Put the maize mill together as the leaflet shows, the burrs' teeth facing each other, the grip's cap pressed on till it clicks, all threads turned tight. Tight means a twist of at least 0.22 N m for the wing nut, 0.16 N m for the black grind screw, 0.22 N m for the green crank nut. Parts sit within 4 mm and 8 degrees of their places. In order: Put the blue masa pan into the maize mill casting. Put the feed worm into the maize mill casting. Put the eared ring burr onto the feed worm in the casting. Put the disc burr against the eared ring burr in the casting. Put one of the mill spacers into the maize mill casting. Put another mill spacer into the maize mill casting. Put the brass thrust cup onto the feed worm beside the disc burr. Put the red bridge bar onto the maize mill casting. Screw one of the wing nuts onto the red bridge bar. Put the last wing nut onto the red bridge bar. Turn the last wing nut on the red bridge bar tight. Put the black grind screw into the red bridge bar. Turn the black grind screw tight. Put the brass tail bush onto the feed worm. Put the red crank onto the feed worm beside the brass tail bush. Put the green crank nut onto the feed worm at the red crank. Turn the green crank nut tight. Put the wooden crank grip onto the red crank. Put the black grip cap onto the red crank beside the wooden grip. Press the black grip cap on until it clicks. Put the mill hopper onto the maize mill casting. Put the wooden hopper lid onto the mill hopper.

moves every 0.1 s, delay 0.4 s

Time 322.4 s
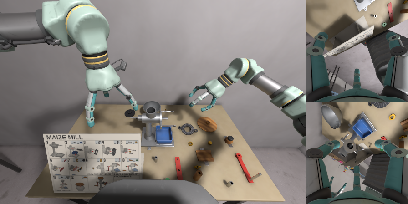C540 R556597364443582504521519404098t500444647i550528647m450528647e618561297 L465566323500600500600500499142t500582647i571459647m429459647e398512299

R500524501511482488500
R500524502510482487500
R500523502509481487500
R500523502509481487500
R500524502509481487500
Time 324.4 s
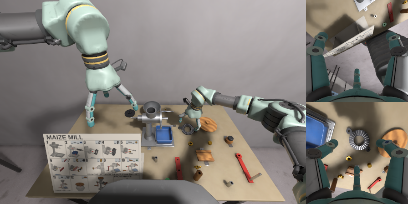C540 R559642369503599515600497496102t500441647i551529647m449529647e603566309 L465566323500600500600500499142t500582647i571459647m429459647e399512299

hold
hold
hold
hold
R500498499
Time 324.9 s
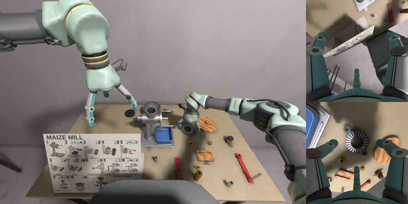C540 R560648370513598517598485512102t500441647i551529647m449529647e598567311 L465566323500600500600500499142t500582647i571459647m429459647e399512299

R501498499
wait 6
R501512502499499500500
R502526505498499499500
R503538506497499499500
R504540506
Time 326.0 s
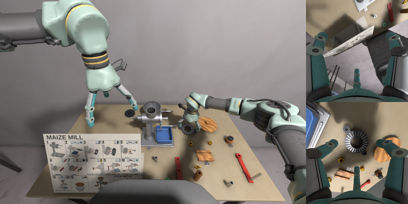C540 R560648370513598517598485512102t500441647i551529647m449529647e598567311 L465566323500600500600500499142t500582647i571459647m429459647e399512299

R504533504
R503523502
R501511501
R501504499500500499500
hold
